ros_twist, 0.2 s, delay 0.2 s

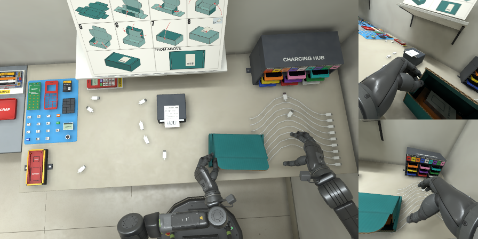R 461 -299 1006, 24 36 -90, 93 -36 10, 94, tips 15 -8 124, 21 100 126, 4 102 126, -13 101 122, -28 100 105. L 451 -30 919, 74 -44 -50, -58 -80 -17, 1, tips 15 -38 125, 21 -57 126, 4 -51 124, -12 -50 121, -28 -51 109. Base. Camera 373 105 1984, 22 -1 -98, -5 -100 0

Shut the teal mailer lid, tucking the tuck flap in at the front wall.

right_twist: {linear: {x: 0.012, y: 0.176, z: 0.063}, angular: {x: -0.73, y: -0.12, z: 0.64}}
right_gripper: {position: 0.096}
right_thumb: {thumb_x: 0.000, thumb_y: 0.000, thumb_z: 0.000}
right_index: {index_x: 0.000, index_y: 0.005, index_z: -0.003}
right_middle: {middle_x: 0.000, middle_y: 0.000, middle_z: 0.000}
right_ring: {ring_x: 0.000, ring_y: 0.000, ring_z: 0.000}
right_little: {little_x: 0.000, little_y: 0.000, little_z: 0.000}
left_twist: {linear: {x: 0.000, y: 0.000, z: 0.000}, angular: {x: 0.00, y: 0.00, z: 0.00}}
left_gripper: {position: 0.000}
left_thumb: {thumb_x: 0.000, thumb_y: 0.000, thumb_z: 0.000}
left_index: {index_x: 0.000, index_y: 0.000, index_z: 0.000}
left_middle: {middle_x: 0.000, middle_y: 0.000, middle_z: 0.000}
left_ring: {ring_x: 0.000, ring_y: 0.000, ring_z: 0.000}
left_little: {little_x: 0.000, little_y: 0.000, little_z: 0.000}
cmd_vel: {linear: {x: 0.000, y: 0.000}, angular: {z: 0.00}}
